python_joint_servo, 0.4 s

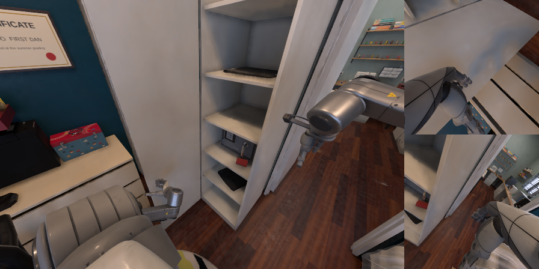R joints 97 30 -69 83 -116 86 -107, 650 78 1217, 0 0 -100, 100 0 0, 104, tips 9 -10 133, 25 112 135, 7 113 135, -11 113 131. L joints -14 42 -24 86 -26 -89 25, 265 671 784, -62 75 -23, -77 -53 37, 104, tips 9 10 133, 25 -112 135, 7 -113 135, -12 -113 132. Torso joints 830. Camera 117 67 1553, 59 60 -54, 71 -70 0
right.servo_j([1.700, 0.517, -1.210, 1.445, -2.017, 1.495, -1.862])
right.gripper.move(0.104)
right.move_thumb(0.009, -0.010, 0.133)
right.move_index(0.025, 0.112, 0.135)
right.move_middle(0.007, 0.113, 0.135)
right.move_ring(-0.011, 0.113, 0.131)
left.servo_j([-0.243, 0.731, -0.417, 1.496, -0.448, -1.561, 0.439])
left.gripper.move(0.104)
left.move_thumb(0.009, 0.010, 0.133)
left.move_index(0.025, -0.112, 0.135)
left.move_middle(0.007, -0.113, 0.135)
left.move_ring(-0.012, -0.113, 0.132)
torso.move(0.830)

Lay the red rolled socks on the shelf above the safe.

right.servo_j([1.703, 0.516, -1.207, 1.443, -2.015, 1.498, -1.863])
left.servo_j([-0.246, 0.735, -0.415, 1.506, -0.446, -1.565, 0.436])
left.move_ring(-0.012, -0.112, 0.132)
torso.move(0.787)
